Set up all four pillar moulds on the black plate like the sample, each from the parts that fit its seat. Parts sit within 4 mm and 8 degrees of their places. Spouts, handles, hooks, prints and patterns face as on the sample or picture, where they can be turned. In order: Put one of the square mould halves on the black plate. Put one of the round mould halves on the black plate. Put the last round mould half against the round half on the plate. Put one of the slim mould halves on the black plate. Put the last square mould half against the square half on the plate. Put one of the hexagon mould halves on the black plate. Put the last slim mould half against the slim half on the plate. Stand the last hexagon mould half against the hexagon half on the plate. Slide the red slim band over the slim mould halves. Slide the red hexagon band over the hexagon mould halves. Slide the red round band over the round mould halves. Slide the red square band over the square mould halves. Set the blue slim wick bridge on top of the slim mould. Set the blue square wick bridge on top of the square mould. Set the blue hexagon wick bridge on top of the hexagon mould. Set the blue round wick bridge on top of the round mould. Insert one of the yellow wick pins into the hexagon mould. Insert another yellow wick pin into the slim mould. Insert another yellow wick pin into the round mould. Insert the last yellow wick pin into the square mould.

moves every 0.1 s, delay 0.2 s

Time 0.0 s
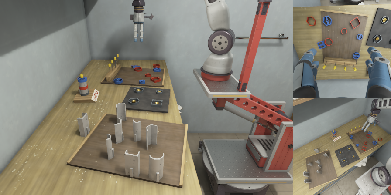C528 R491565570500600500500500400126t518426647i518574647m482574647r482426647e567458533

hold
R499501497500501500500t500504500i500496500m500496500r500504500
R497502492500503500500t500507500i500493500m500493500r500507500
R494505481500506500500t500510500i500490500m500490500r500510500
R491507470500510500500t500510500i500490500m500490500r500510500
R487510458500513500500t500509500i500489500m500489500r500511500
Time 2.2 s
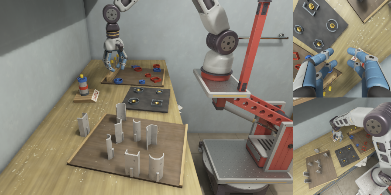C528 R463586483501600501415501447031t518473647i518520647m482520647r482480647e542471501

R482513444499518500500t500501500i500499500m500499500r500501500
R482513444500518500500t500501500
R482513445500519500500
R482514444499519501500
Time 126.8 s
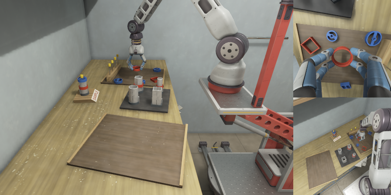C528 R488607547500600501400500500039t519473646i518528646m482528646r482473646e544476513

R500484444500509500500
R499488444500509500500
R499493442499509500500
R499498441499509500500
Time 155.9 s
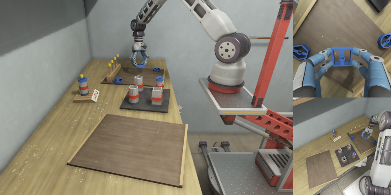C528 R492610571503598483418492444047t519469646i518532646m482531646r482469646e544488532

R514488442502487500500
R514489443502487501500
R514489443502487501500
R514488443502487501500
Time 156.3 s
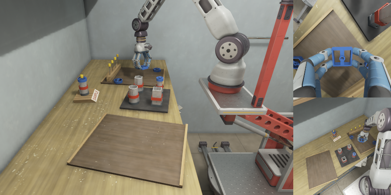C528 R498606548505599487430494429047t519469646i518532646m482531646r482469646e548475517

R514488443502487501500
R514489442502487502500
R514492442502487502500
R514493442502487501500
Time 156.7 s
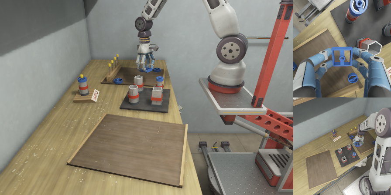C528 R504601525505600492444496417047t519469646i518532646m482531646r482469646e555466502

R514495442502487501500
R514497442502487502500
R515499442501487502500
R514499443501487502500
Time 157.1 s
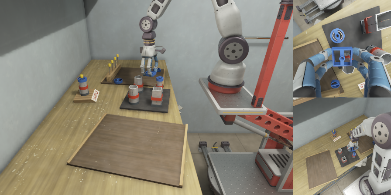C528 R509598502504600496460498408047t519469646i518532646m482531646r482469646e562459489

R513499449501488502500
R511500457501490502500
R508500468500493501500
R505500479499495500500
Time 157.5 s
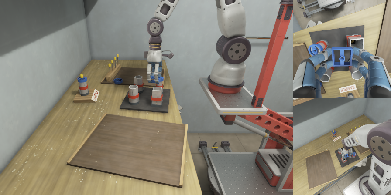C528 R515597479502600500477500403047t519469646i518532646m482531646r482469646e568456478

R503500489
R501500496500499500500
hold
hold
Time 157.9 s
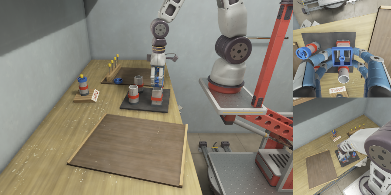C528 R518597470501600500485500401047t519469646i518532646m482531646r482469646e570456474

hold
hold
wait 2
R499504499
R499509498499500500500
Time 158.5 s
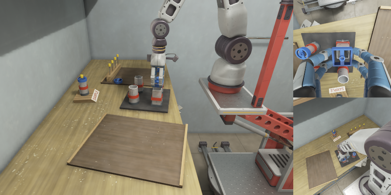C528 R518597469500600500485500401047t519469646i518532646m482531646r482469646e570456474

R499511499
R500510500
R499510500
R499510499
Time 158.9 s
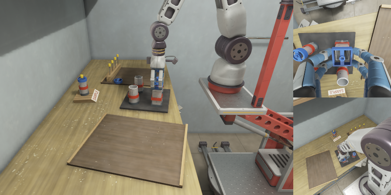C528 R517601469501600499485499401047t519469646i518532646m482531646r482469646e567457474

R500508500
R500506500
R500504500
hold
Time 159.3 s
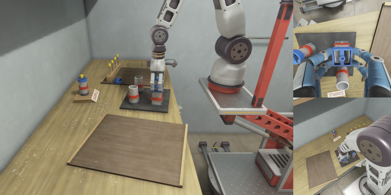C528 R517604469500600499485499401047t519469646i518532646m482531646r482469646e563458473

hold
R500500500500500499500t500505499i500492498m500492498r500508498
Rt500501500i500499500m500499500r500501500
Rt500499500i500501500m500501500r500499500
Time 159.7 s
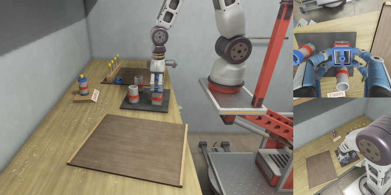C528 R517605469501600499485499401047t519469646i518532646m482531646r482468646e562459473

R500499500
R500498500t500499500i500501500m500501500r500499500
R500495500t500499500i500501500m500501500r500499500
R500491500t500495500i500505500m500505500r500495500
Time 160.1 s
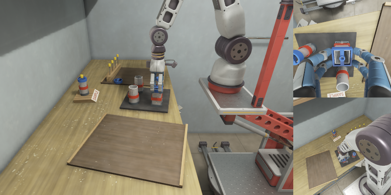C528 R517604469501600499485500401051t519467646i518534646m482533646r482467646e562459473

R500487502t500493500i500507500m500507500r500493500
R500486509500499500500i500506500
R499488518500498500500
R499493533500497500500
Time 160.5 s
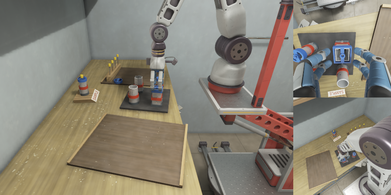C528 R517601469501600499485500401061t519462646i518538646m482538646r482462646e565457474

R499498545500496500500
R500500553500496500500
R500501556501496500500
R500500557501496500500
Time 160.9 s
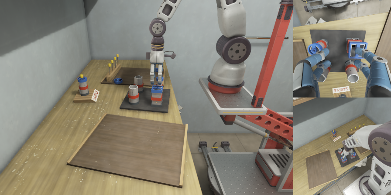C528 R517598484501600499490499401065t519460646i518540646m482540646r482460646e568456479

R500500557501495500500
R501501557501495500500
R501503556501496500500
R501508555501496500500
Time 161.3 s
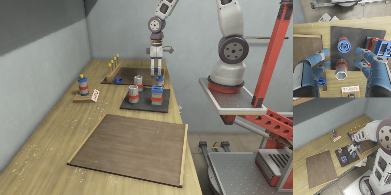C528 R517598506501600499496499400065t519460646i518540646m482540646r482460646e567457488

R501512555501496501500
R502516555501496500500
R503516555501496500500
R503516555501495500500
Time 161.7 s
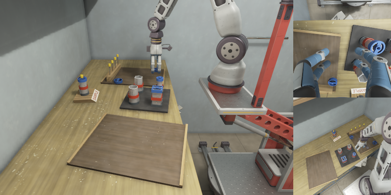C528 R518602529500600499502499400065t519460646i518540646m482540646r482460646e564460500

R503515555500496500500
R503516554500496500500
R504516554501496500500
R505516554501495500500
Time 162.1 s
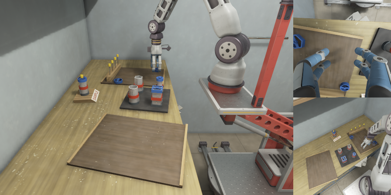C528 R519608551501600499508499400065t519460646i518540646m482540646r482460646e560467514

R505516555501496500500
R505516554501496501500
R506515552501496501500
R506513545501497500500
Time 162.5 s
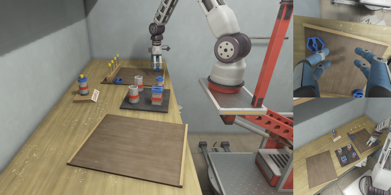C528 R521615573501600499514499401065t519460646i518540646m482540646r482460646e558475528

R505510537500497500500
R503507525
R502505516
R500502507501499500500
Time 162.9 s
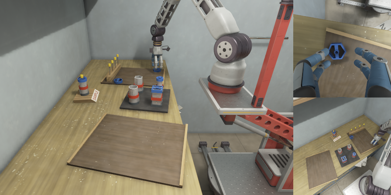C528 R523620590500600499519499402065t519460646i518540646m482540646r482460646e558484540

hold
hold
R500500500
hold
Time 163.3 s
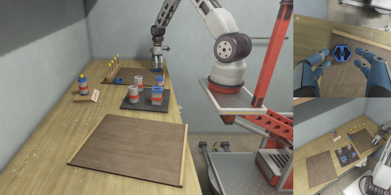C528 R523621593500600500520500402065t519460646i518540646m482540646r482460646e558486543

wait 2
R501506500t500504500i500496500m500496500r500504500
R501512500t500507500i500493500m500493500r500507500
R501515500t500510500i500490500m500490500r500510500
R500511500t500511500i500489500m500489500r500511500
R500507500t500511500i500488500m500488500r500512500
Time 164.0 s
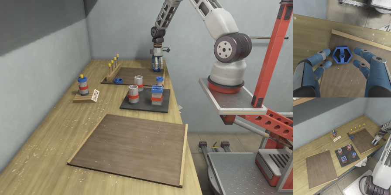C528 R523624593500600500519500402056t519464646i518536646m482536646r482464646e557487543

Rt500510500i500489500m500489500r500511500
Rt500502499i500495499m500495499r500505499
Rt500506498i500490497m500490497r500509497
Rt500510496i500484494m500484494r500515494
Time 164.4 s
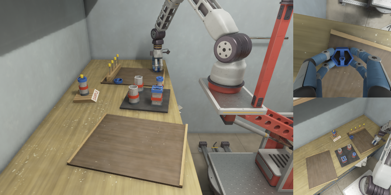C528 R523626593500600500519500402037t519474647i518527647m482527647r482473647e557489545

Rt500509497i500488496m500487496r500513496
Rt500507499i500491498m500491498r500510498
Rt499506499
hold
R500497500
R499492499
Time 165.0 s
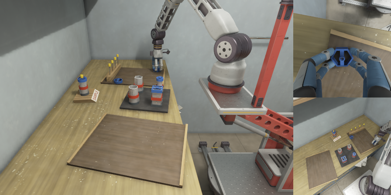C528 R523626593500600500519500402036t519474646i518526646m482526646r482474646e557489545

R497487492500501500500
R493485480500503500500
R489483467500504500500
R485482458500505500500
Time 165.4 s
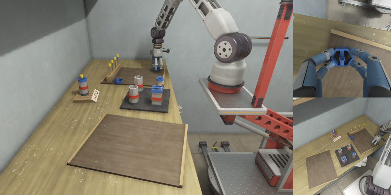C528 R523623592500600500519500402036t518474646i518526646m482526646r482474646e557487543

R483482452500505500500
R482483450500506500500
R482484449500506500500
R482485449499506500500
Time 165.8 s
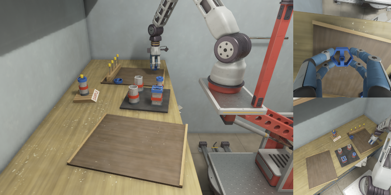C528 R517616577500600500513500401036t518474646i518526646m482526646r482474646e556479532

R482485449499505500500
R482485450499506500500t500507498i500490497m500490497r500510497
R482485450500506500500
R482485449499506500500
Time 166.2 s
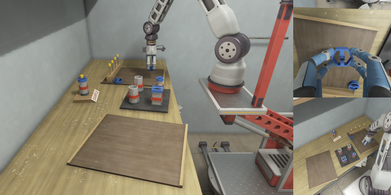C528 R510610556500600500504500400036t518474646i518526646m482526646r482474646e554472519

R482484449499505500500
R482484450499506500500
R482486450500506500500t500508498i500488497m500488497r500512497
R482488450500506500500t500507498i500491498m500491498r500509498
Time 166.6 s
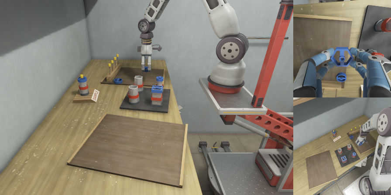C528 R503604535500600500496500400036t519474646i518526646m482526646r482474646e554467506

R484491454499505500500
R486493461499504500500
R489496471499503500500t500508498i500489497m500489497r500511497
R493498481
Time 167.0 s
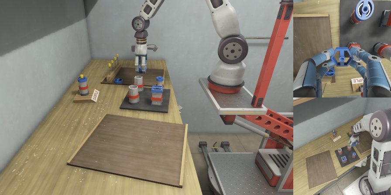C528 R496599516500600500488500401036t519474646i518526646m482526646r482474646e554464495

R497499490500501500500
R499499496500501501500
hold
R500500501499500500500
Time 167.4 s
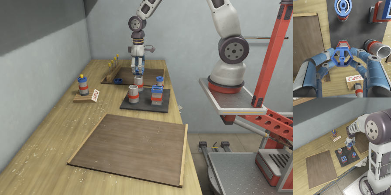C528 R493597507500600500485500401036t519474646i518526646m482526646r482474646e553464491

hold
hold
hold
hold
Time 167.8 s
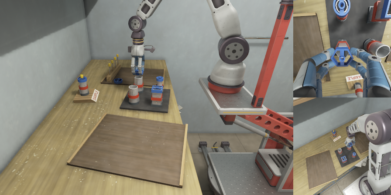C528 R493597507500600499485499401036t519474646i518526646m482526646r482474646e553464491

R500505499
R500509498
R500512498
R500511499501499499500
R500510500
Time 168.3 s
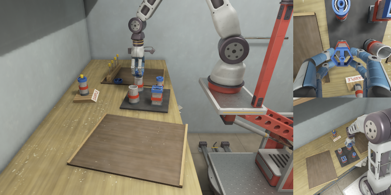C528 R493600506500600499485499401036t519474646i518526646m482526646r482474646e552464491

R500509500500500500500
R500508500
R500507500
R500504500
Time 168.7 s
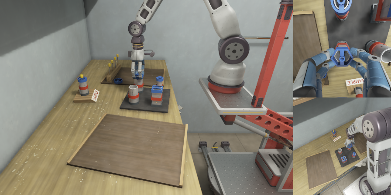C528 R493604506501600500485500401036t519474646i518526646m482526646r482474646e549466491

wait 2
Rt500504499i500494499m500494499r500506499
R500500500t500501500i500499500m500499500r500501500
Rt500499500i500501500m500501500r500499500
R500500500
R500498500t500499500i500501500m500501500r500499500
R500495500t500499500i500501500m500501500r500499500
R500491500t500495500i500505500m500505500r500495500
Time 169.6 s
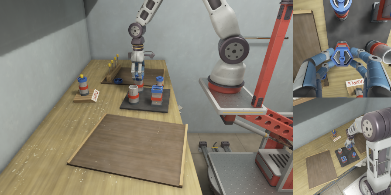C528 R493605506501600500485500401039t519473646i518528646m482528646r482472646e548467492

R499487501t500490500i500510500m500510500r500490500
R494486506t499488500i500512500m500512500r500489500
R487487513500501500500t499490500m500510500r500490500
R477493523500502500500
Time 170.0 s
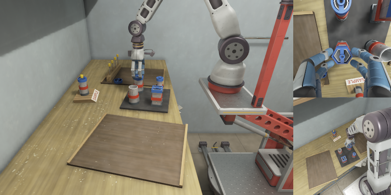C528 R493602506500600500485500401048t519468646i518532646m482532646r482468646e550465491

R471499531500503500500t500498500
R468508533500503500500
R470514531500503500500i500501500
R469523531500502500500
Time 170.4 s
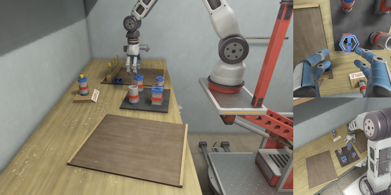C528 R484599514501600500483500401066t518459646i518540646m482541646r482459646e547468495

R468529533500502501500
R468532533501503501500
R469531532501503501500
R472528528
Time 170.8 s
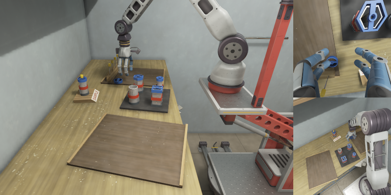C528 R472607527501600499480499402066t518459646i518541646m482541646r482459646e536479503

R477523523500502501500
R485516516
R491510510
R496504504
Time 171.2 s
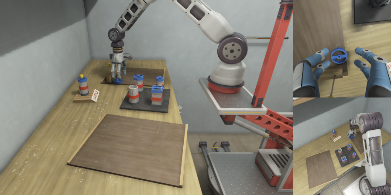C528 R461618539500600499476500403066t518459646i518541646m482541646r482459646e526492511

hold
R500500500
hold
hold
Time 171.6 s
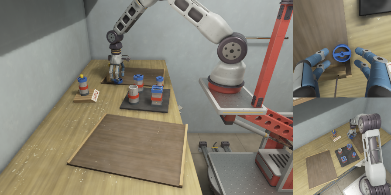C528 R458621541500600500476500403066t518459646i518541646m482541646r482459646e524496512

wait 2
R500506500t500504500i500496500m500496500r500504500
R500512500t500507500i500493500m500493500r500507500
R500514500t500510500i500490500m500490500r500510500
R500511500t500511500i500489500m500489500r500511500
R500507500t500511500i500488500m500488500r500512500
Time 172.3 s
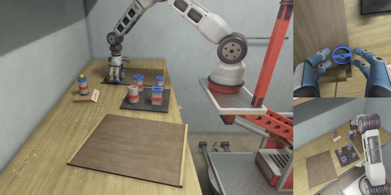C528 R458624541500600500476500403058t518463647i518537646m482537646r482463646e523497513

Rt500502500i500497500m500497500r500503500
Rt500504498i500493498m500493498r500507498
Rt500506498i500490497m500491497r500509497
Ri500491498
Rr500508498
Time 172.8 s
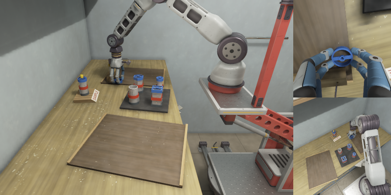C528 R458626541500600500476500403043t518471647i518529647m482529647r482471647e522499513

Rm500493499
R500497500500501500500
R501491499
R503486494500504500500
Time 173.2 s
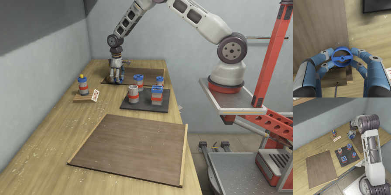C528 R458626541500600500476500403041t519472646i518529646m482528646r482472646e522499513

R506484485500510500500
R509482478500515500500
R511480473500518499500
R512479472500519499500
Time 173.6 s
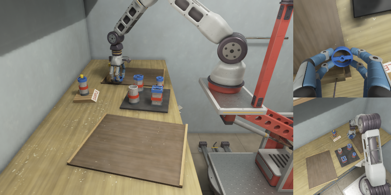C528 R460621538500600500466500406041t519472646i518529646m482528646r482472646e524495511

R512479471500519500500
R513479472500520500500
R513479472500520500500
R512479471500519500500
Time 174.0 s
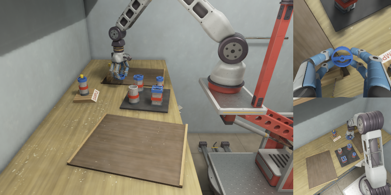C528 R465612526500600500443500418041t519472646i518529646m482528646r482472646e529485504

R512479471500519500500
R512480471499520499500
R512480472499520499500
R512484472500519500500
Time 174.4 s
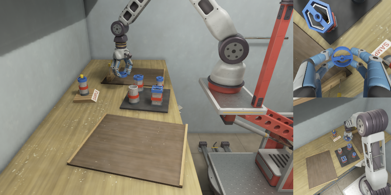C528 R470604515500600500423500436041t519472646i518529646m482528646r482472646e536477497

R512491471500519500500
R512497472500519500500
R512499472500520500500
R512499472500520500500
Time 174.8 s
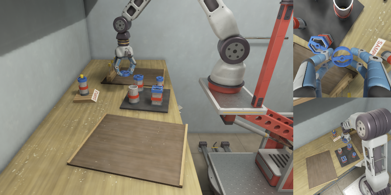C528 R475598503500600500408500460041t519472646i518529646m482528646r482472646e542471490

R513499471499520500500
R513499471499519500500
R512499471499519500500
R512500472500519500500
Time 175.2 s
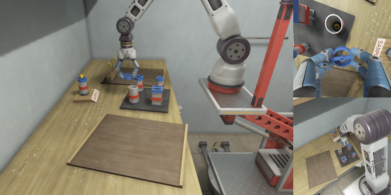C528 R480598492500600500401500486041t519472646i518529646m482528646r482472646e545468485

R512499472500520500500
R511499474500518500500
R510500477499516500500
R508499482499512500500
